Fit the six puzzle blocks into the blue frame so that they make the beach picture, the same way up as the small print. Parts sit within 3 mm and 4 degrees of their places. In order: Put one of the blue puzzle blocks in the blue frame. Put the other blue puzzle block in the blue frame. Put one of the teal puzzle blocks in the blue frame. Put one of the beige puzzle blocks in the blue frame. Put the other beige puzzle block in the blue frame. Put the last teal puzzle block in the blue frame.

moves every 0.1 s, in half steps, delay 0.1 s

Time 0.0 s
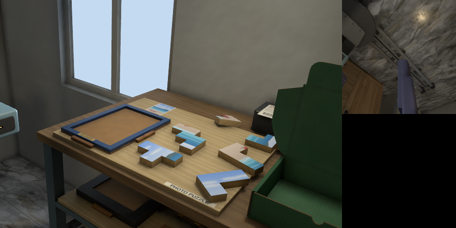C523 R400554376505600500549497413072e349462426

hold
B500503500
B500512500
B500524500
B500535499
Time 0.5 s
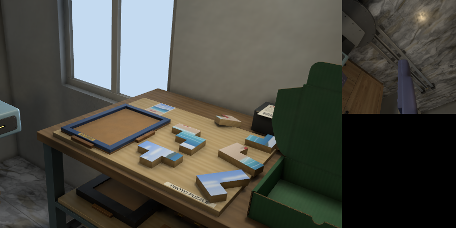C523 R402555378505600500549497413072e350462428

B500545499
B500553499
B500558499
B500562499
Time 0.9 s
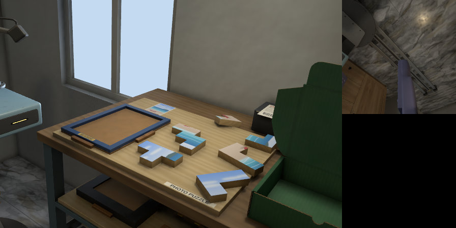C523 R414554395505600500549497413072e361462443

B500563499
B500561499
B500557500
B500551500
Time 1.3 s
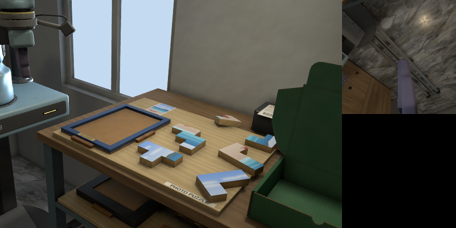C523 R429554417505600499549497413072e376462465

B500543499
B500533499
B500522500
B500510500
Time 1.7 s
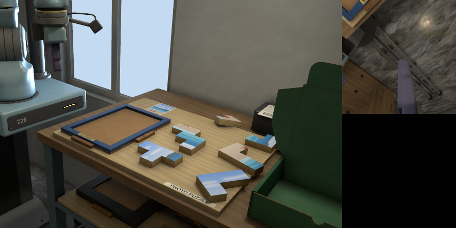C523 R439554432505600499549497413072e387462481

hold
hold
hold
hold
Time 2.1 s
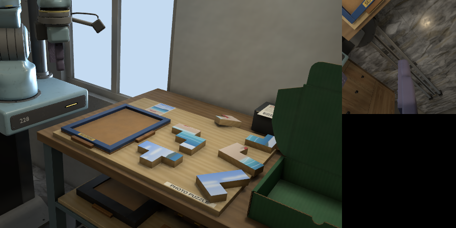C523 R439554432505600499549497413072e388462483

R510496497498486496482
R521492492495470492500
R533492486491454491500
R542494483489442489500
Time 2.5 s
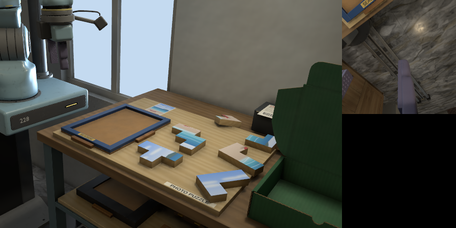C523 R442553431509600498561493421057e388462483

R552496480485430490500
R554498478481424490500
R556500480477422490500
R556502480475424493500
